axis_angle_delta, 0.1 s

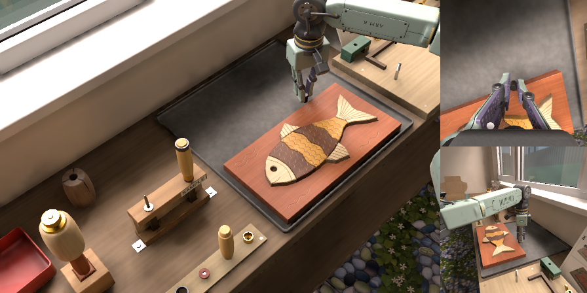R 761 50 50, -1 0 -100, 2 -100 0, 13. Base. Camera -25 446 876, 63 -14 -76, -29 -95 -7

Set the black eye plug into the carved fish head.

position: -2.1 1.7 2.7; rotation: -0.91 0.32 0.28 0.1; gripper: 0.8
base: 0.0 0.0 0.0
